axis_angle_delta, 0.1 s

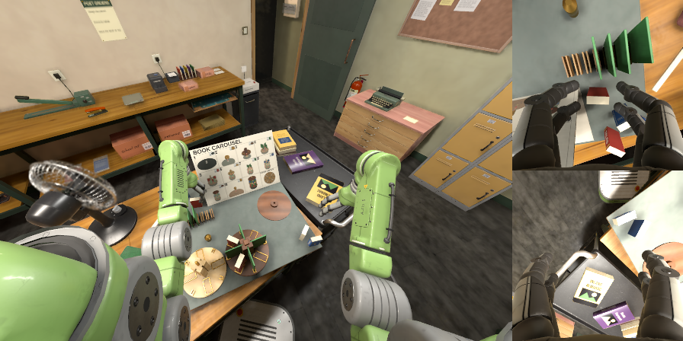R 469 -247 210, 0 0 -100, 0 100 0, 126, tips 18 -74 147, 18 74 147, -18 74 147, -18 -74 147. L 470 365 141, -13 -4 -99, -33 94 0, 54, tips 19 35 147, 18 -35 147, -18 -35 146, -18 35 147. Base. Head 10 48. Camera 111 15 791, 66 12 -75, 17 -98 0

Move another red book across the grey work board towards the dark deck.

right position: 0.0 0.0 0.0
left position: 0.0 -0.1 -0.5; gripper: 5.4; thumb: 0.0 0.0 0.0; index: 0.0 0.0 0.0; middle: 0.0 0.0 0.0; ring: 0.0 0.0 0.0
base: 0.0 0.0 0.0
